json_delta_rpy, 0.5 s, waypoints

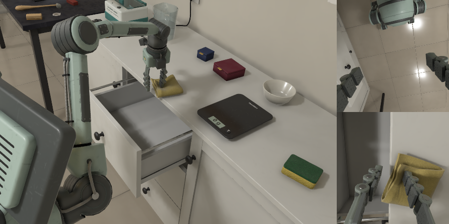R 448 -643 829, 17 -11 -98, -19 -98 8, 44. L 328 -62 1041, 0 0 -100, 0 100 0, 116. Camera -381 -66 1490, 62 -49 -62, -58 -81 6

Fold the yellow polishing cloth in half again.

{"right": {"position": {"x": -14.0, "y": 23.3, "z": -5.5}, "rotation": {"roll": -5.0, "pitch": 2.0, "yaw": 12.9}, "grip": 0.37}, "left": {"position": {"x": 0.1, "y": -0.4, "z": 0.0}}}
